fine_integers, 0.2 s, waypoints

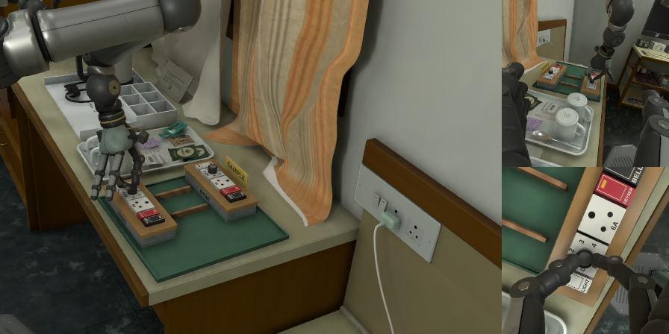R 363 -278 85, 4 -33 -94, -99 -17 2, 11, tips 0 -15 144, 23 101 130, 0 13 145, -23 101 130. L 510 108 285, -19 -98 -7, -98 18 10, 126, tips 0 76 145, 23 -74 147, 0 -74 147, -23 -74 147. Camera -506 -1253 927, 69 50 -52, 62 -78 8
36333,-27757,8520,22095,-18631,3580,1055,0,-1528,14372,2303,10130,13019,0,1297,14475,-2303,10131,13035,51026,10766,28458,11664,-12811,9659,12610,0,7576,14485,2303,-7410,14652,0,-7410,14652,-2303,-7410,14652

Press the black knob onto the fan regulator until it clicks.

36386,-27691,7596,22098,-18549,3560,0,0,-679,14094,2303,9537,13497,0,-78,14019,-2303,9531,13535,51080,10782,28401,11667,-12818,9661,12610,0,7576,14485,2303,-7410,14652,0,-7410,14652,-2303,-7410,14652
